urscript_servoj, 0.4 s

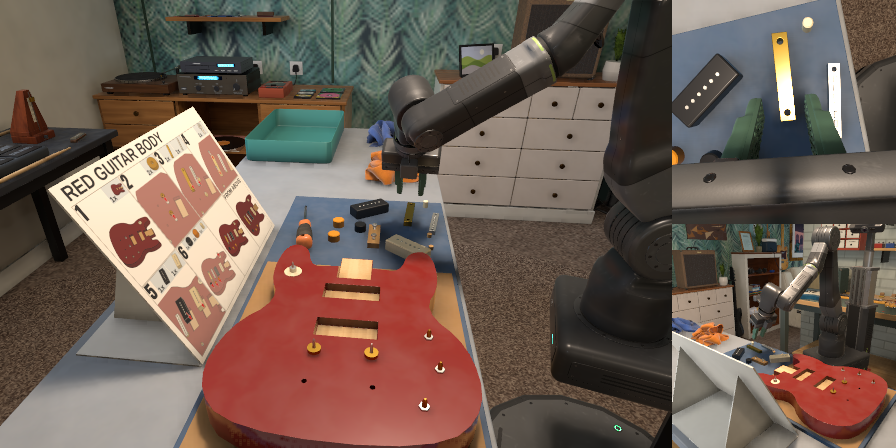R joints -15 24 99 -30 64 112, 497 -41 98, 6 -44 -89, -99 -14 0, 34. Torso joints 337. Camera 307 824 471, 34 -82 -47, -92 -39 0
servoj([-0.2676, 0.4225, 1.7283, -0.5161, 1.1122, 1.9575])
rq_move(177)
set_torso([0.337])

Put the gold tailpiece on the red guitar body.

servoj([-0.2157, 0.4816, 1.7897, -0.5879, 0.9869, 1.9858])
